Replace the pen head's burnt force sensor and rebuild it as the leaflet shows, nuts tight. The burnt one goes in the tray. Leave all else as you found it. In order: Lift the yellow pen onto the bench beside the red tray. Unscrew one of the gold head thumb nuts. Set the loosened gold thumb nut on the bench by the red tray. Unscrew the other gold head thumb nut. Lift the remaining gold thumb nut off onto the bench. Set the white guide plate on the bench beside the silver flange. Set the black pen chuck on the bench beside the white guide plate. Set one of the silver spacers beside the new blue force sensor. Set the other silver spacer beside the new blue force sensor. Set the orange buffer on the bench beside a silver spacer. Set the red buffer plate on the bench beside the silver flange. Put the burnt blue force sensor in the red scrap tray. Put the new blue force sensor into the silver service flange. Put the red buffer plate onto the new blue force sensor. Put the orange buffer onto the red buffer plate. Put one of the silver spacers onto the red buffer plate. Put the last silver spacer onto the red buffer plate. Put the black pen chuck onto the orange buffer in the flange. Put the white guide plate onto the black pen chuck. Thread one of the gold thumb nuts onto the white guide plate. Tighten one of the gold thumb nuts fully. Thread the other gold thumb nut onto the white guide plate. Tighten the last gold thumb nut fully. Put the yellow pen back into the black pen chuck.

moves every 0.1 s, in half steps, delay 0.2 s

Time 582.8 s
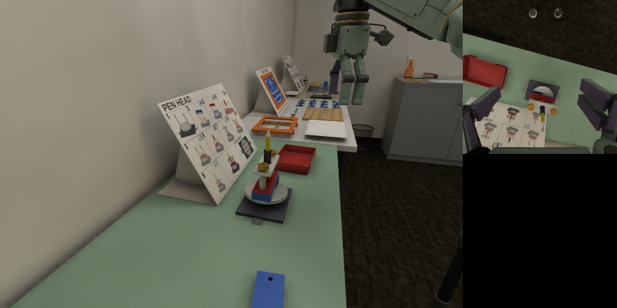C523 R558530397500600500492500400120e589513324

hold
R500494500
R500482500e500482500
R500466500e500464500
R500452500e500454500
R500446500e499452504
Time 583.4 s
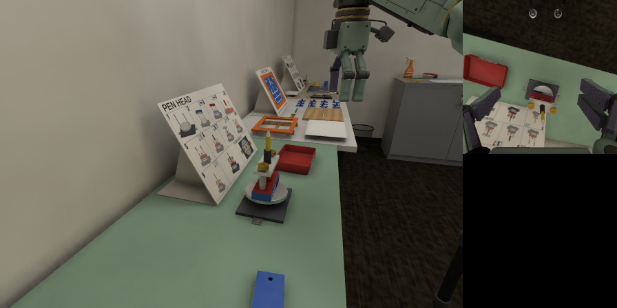C523 R558526397500600500492500400120e589509324

R500452500e500454503
R502458501e500458500
R500464500e500462497
R500476500e499468494
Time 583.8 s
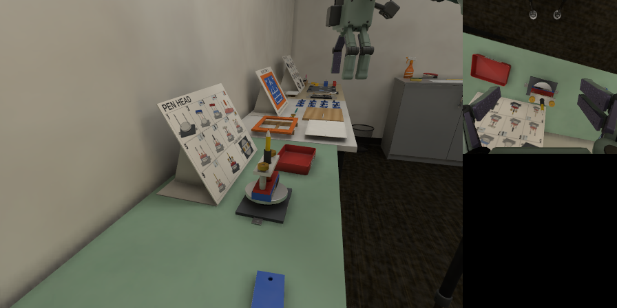C523 R559516397500600500492500400120e589499325

hold
hold
hold
hold
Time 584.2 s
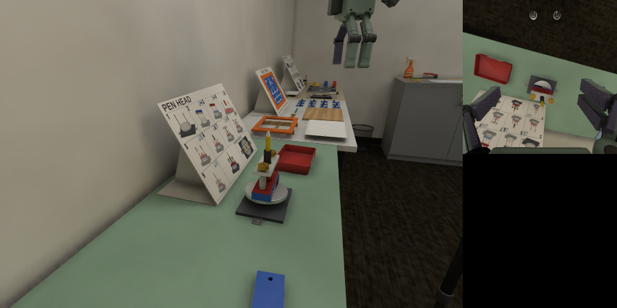C523 R559513397500600500492500400120e589495324

hold
R488506499500490500460
R474516498500476500460
R454530495500456500460
R435542494500438500460e492508501
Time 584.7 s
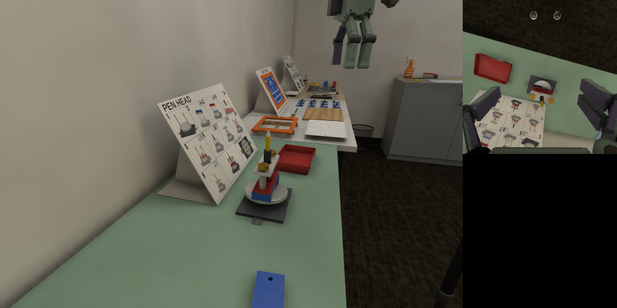C523 R557514397500600500497500400117e589495324

R423550493500426500460e481516506
R416554492499420502460e470526507
R413556493500418503460e467528511
R415556494500418503460e475518514
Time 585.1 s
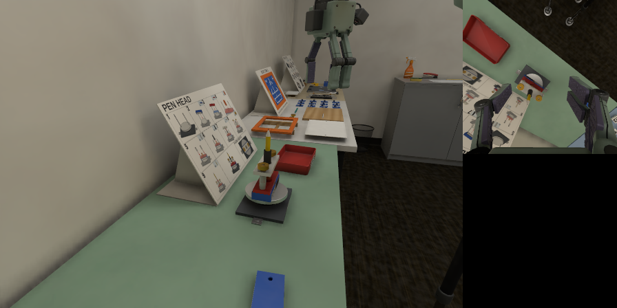C523 R545521396501600500536500407088e587496325

R420554493500422503462e478512516
R426548492499428502500e469526515
R446534495500448503500e472528511
R465522497500466503500
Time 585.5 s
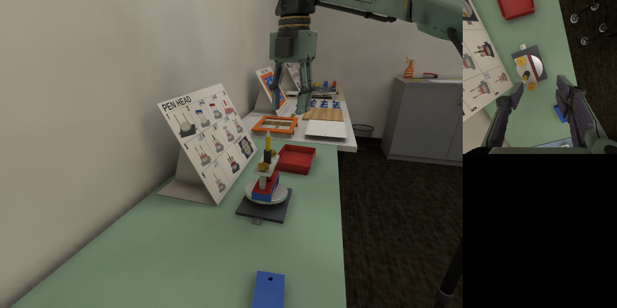C523 R525535394501600500586499448047e579502329

R486510499
R496502499500496500500
hold
hold
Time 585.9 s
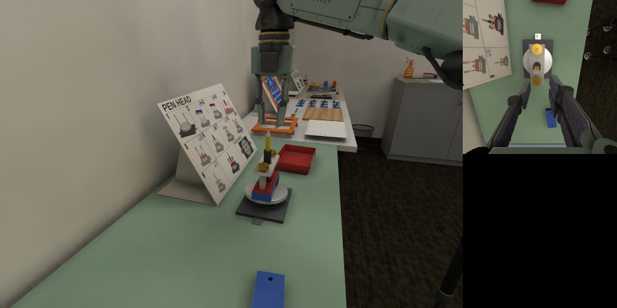C523 R519539394500600500595500468032e577504330

R499494512
R497494520
R498518523
R498546516502502501500
